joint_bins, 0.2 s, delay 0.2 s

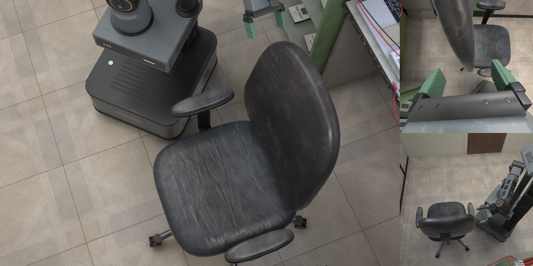R joints -101 10 96 -45 57 66, 75 503 958, 52 46 -72, 77 -61 17, 94. Torso joints 290. Camera 951 710 2383, -32 -17 -93, -41 91 -2

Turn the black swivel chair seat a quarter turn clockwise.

132 134 121 129 126 124 255 128
